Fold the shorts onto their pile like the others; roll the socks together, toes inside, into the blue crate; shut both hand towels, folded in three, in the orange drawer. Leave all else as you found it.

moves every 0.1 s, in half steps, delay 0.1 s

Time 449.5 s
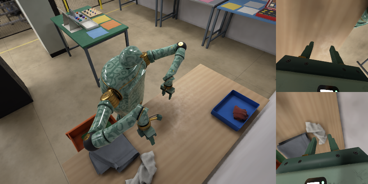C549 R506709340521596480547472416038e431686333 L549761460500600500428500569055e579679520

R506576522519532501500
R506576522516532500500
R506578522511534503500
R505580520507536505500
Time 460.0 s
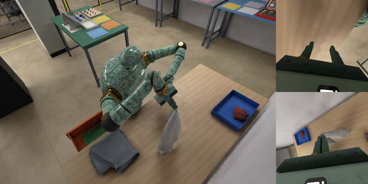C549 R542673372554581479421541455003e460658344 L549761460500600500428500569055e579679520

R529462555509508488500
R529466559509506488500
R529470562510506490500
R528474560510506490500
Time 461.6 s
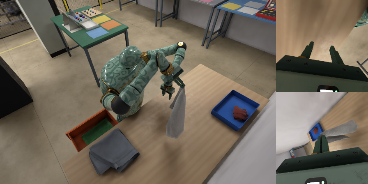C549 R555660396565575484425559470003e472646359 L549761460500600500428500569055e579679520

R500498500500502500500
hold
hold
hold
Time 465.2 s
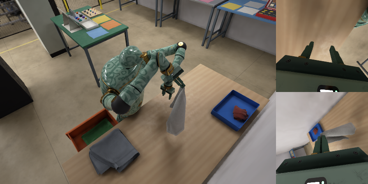C549 R555660396564575483424558470003e472646359 L549761460500600500428500569055e579679520

hold
hold
hold
hold
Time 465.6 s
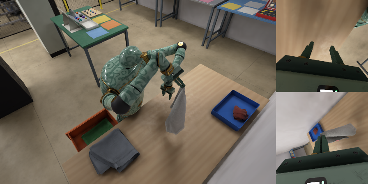C549 R555660396564575483424558470003e472646359 L549761460500600500428500569055e579679520

hold
hold
hold
hold
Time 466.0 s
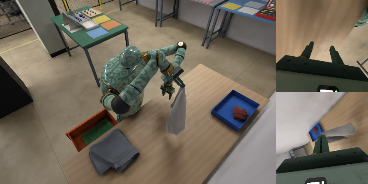C549 R555660396564575483424558470003e472646359 L549761460500600500428500569055e579679520

hold
hold
hold
hold
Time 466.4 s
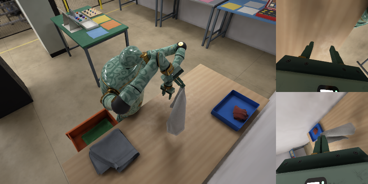C549 R555660396564575483424558470003e472646359 L549761460500600500428500569055e579679520

hold
hold
hold
hold
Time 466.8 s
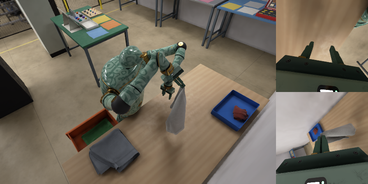C549 R555660396564575483424558470003e472646359 L549761460500600500428500569055e579679520

hold
hold
hold
hold
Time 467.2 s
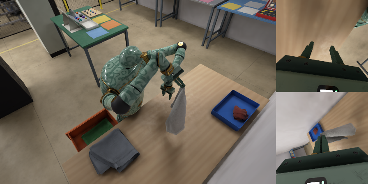C549 R555660396564575483424558470003e472646359 L549761460500600500428500569055e579679520

hold
hold
hold
hold
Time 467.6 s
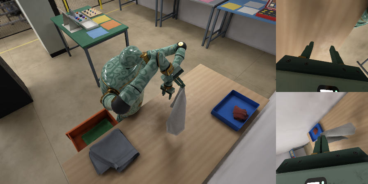C549 R555660396564575483424558470003e472646359 L549761460500600500428500569055e579679520

hold
hold
hold
hold
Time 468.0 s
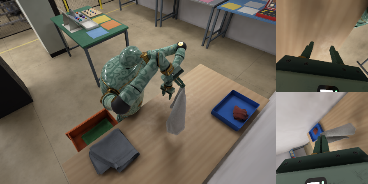C549 R555660396564575483424558470003e472646359 L549761460500600500428500569055e579679520

hold
hold
hold
hold
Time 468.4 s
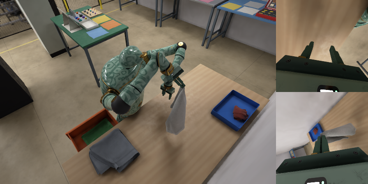C549 R555660396564575483424558470003e472646359 L549761460500600500428500569055e579679520

hold
hold
hold
hold
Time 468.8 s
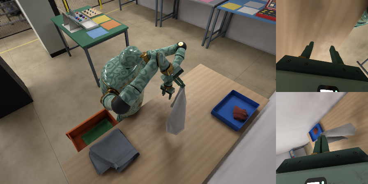C549 R555660396564575483424558470003e472646359 L549761460500600500428500569055e579679520

hold
hold
hold
hold
